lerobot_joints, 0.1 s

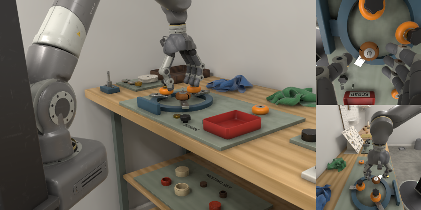R joints 4 32 -3 82 -21 76 4, 678 -65 109, 3 -2 -100, 85 -53 4, 69, tips 0 -47 176, 30 44 178, 0 44 178, -30 45 178. Torso joints 671. Base. Camera -459 -531 390, 86 43 -28, 43 -90 -6
{"j1.pos": 3.7, "j2.pos": 31.6, "j3.pos": -2.7, "j4.pos": 81.8, "j5.pos": -21.0, "j6.pos": 76.3, "j7.pos": 4.2, "grip.pos": 45, "thumb_x.pos": 0.0, "thumb_y.pos": -47.5, "thumb_z.pos": 176.2, "index_x.pos": 30.3, "index_y.pos": 44.4, "index_z.pos": 177.6, "middle_x.pos": 0.0, "middle_y.pos": 44.3, "middle_z.pos": 177.6, "ring_x.pos": -30.3, "ring_y.pos": 44.8, "ring_z.pos": 178.2, "t1.pos": 670.5, "forward.pos": 0.0, "left.pos": 0.0, "turn_left.pos": 0.0}

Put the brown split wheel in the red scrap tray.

{"j1.pos": 3.8, "j2.pos": 32.8, "j3.pos": -2.6, "j4.pos": 83.6, "j5.pos": -19.8, "j6.pos": 72.7, "j7.pos": 5.5, "grip.pos": 42, "thumb_x.pos": 0.0, "thumb_y.pos": -43.5, "thumb_z.pos": 176.2, "index_x.pos": 30.3, "index_y.pos": 40.4, "index_z.pos": 178.6, "middle_x.pos": 0.0, "middle_y.pos": 40.3, "middle_z.pos": 178.6, "ring_x.pos": -30.3, "ring_y.pos": 40.8, "ring_z.pos": 178.2, "t1.pos": 670.5, "forward.pos": 0.0, "left.pos": 0.0, "turn_left.pos": 0.0}
